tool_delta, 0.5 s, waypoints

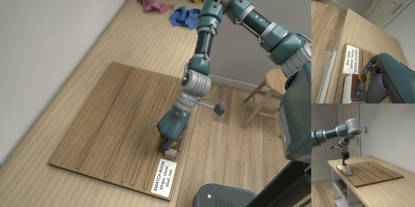R 109 729 458, 0 100 1, -61 1 -80, 8, tips 17 31 107, 19 62 109, 6 45 62, -11 43 55, -22 42 51. Base. Camera 815, 6 75 65, 100 -7 0

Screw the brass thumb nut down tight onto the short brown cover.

R501497501501501599492t502507496i501490494m500499501r500500500l500500500 B500500500
